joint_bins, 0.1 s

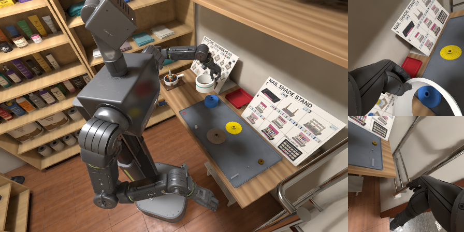R joints -17 18 -9 130 3 -75 19, 381 -199 138, 0 0 -100, 100 0 0, 81, tips 13 -10 103, 18 89 104, 3 90 105, -11 90 102, -24 88 86. L joints -48 53 46 123 54 -68 23, 330 486 237, -10 -4 -99, -95 -29 11, 0, tips 12 -33 104, 20 -45 105, 5 -46 105, -9 -35 47, -18 -35 43. Torso joints 931. Base. Camera 399 -406 925, -26 60 -75, 96 27 -11

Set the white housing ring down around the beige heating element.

128 128 128 128 128 128 128 255 128 128 128 128 128 128 128 128 128 128 128 128 128 128 128 124 119 140 125 130 125 124 0 128 128 128 128 128 128 128 128 128 128 128 128 128 128 128 128 128 128 128
